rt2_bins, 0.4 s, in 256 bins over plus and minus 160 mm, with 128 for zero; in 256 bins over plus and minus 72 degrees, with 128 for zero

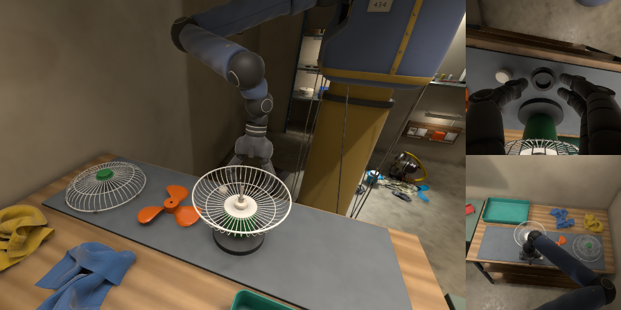R 636 -296 51, 19 4 -98, -18 98 1, 57, tips 0 -40 176, 15 39 178, -15 39 178. Base. Camera 1147 -139 490, -79 -34 -51, -41 91 4

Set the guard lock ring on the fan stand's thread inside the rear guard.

0 132 129 116 128 128 128 160 128 128 128 128 128 128 128 128 128 128 128 128
